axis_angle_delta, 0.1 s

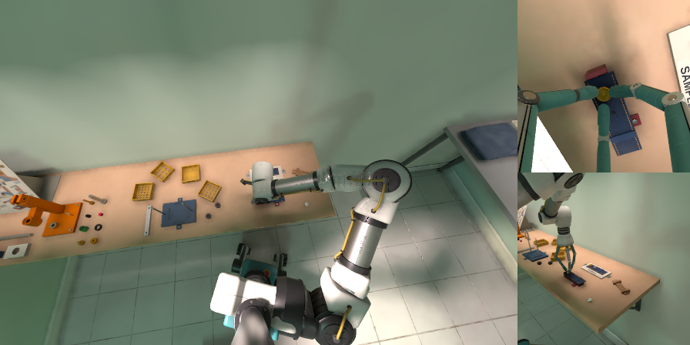R 433 64 55, 0 1 -100, 86 -51 -1, 17, tips 0 -15 199, 12 7 199, -13 8 199. Base. Camera 149 10 954, 42 10 -90, 22 -98 0

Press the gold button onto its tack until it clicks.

position: 0.0 -0.1 -0.1; rotation: -0.57 0.51 -0.64 0.1; gripper: 1.0; thumb: 0.0 0.4 0.0; index: -0.4 -0.2 0.0; middle: 0.2 -0.2 0.0
base: 0.0 0.0 0.0
